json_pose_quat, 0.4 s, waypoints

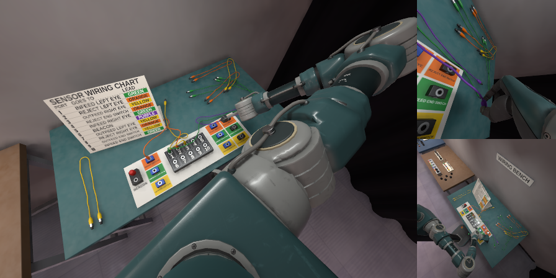R 270 -507 123, -29 -40 -87, 82 -57 0, 3, tips 13 34 125, 16 58 126, 7 45 63, -10 43 56, -22 42 51. Base. Head -44 64. Camera 96 -51 720, 32 -30 -90, -70 -72 0
{"arm": {"position": [0.270, -0.507, 0.123], "rotation": [0.117, 0.857, 0.446, -0.228], "gripper": 0.003, "thumb": [0.013, 0.034, 0.125], "index": [0.016, 0.058, 0.126], "middle": [0.007, 0.045, 0.063], "ring": [-0.010, 0.043, 0.056], "little": [-0.022, 0.042, 0.051]}, "base": [0.000, 0.000, 0.000], "head": [-0.770, 1.114]}

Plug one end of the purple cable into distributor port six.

{"arm": {"position": [0.315, -0.505, 0.124], "rotation": [0.126, 0.844, 0.471, -0.224], "gripper": 0.000, "thumb": [0.016, 0.050, 0.120], "index": [0.018, 0.044, 0.121], "middle": [0.006, 0.045, 0.063]}, "base": [-0.013, 0.015, -0.054], "head": [-0.769, 1.114]}
